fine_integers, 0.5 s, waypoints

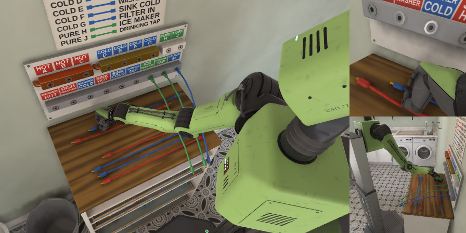R 582 -372 870, 24 20 -95, 65 -76 1, 5, tips 17 31 106, 18 59 107, 7 44 74, -10 40 66. Base. Camera 269 264 1904, -1 -60 -80, -98 -16 13
58181,-37155,86990,-28164,-10491,-4471,532,1743,3091,10603,1833,5894,10692,653,4353,7380,-1003,4025,6645,0,0,0

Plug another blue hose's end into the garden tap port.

58248,-37110,85476,-28134,-10500,-4474,444,1749,3245,10581,1790,6111,10790,603,4343,7416,-1003,4028,6518,9,0,3
